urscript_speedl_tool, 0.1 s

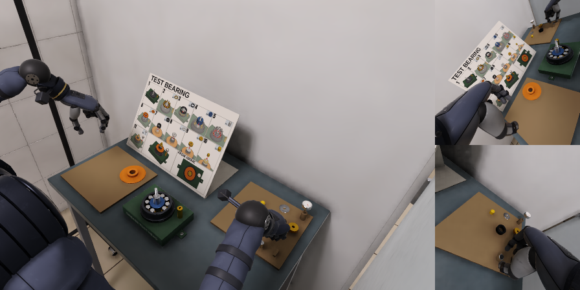R 170 689 473, 0 100 0, 71 0 70, 13, tips 15 27 125, 15 66 126, 6 44 74, -9 40 66, -21 39 59. L -370 554 760, 0 100 0, -94 0 -34, 47, tips 15 -16 125, 24 -78 126, 7 -78 125, -10 -40 66, -21 -39 59. Base. Camera 1568, 4 62 79, 100 -6 0

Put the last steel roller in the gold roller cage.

speedl(in_tool([0.000, 0.003, 0.052, 0.00, 0.00, 0.00]), a=5) # right
rq_move(221) # right
set_thumb([0.000, 0.000, 0.000]) # right
set_index([0.000, 0.000, 0.000]) # right
set_middle([0.000, 0.000, 0.000]) # right
set_ring([0.000, 0.000, 0.000]) # right
set_little([0.000, 0.000, 0.000]) # right
speedl(in_tool([0.000, 0.000, 0.000, 0.00, 0.00, 0.00]), a=5) # left
rq_move(130) # left
set_thumb([0.000, 0.000, 0.000]) # left
set_index([0.000, 0.000, 0.000]) # left
set_middle([0.000, 0.000, 0.000]) # left
set_ring([0.000, 0.000, 0.000]) # left
set_little([0.000, 0.000, 0.000]) # left
set_base([0.000, 0.000, 0.00])
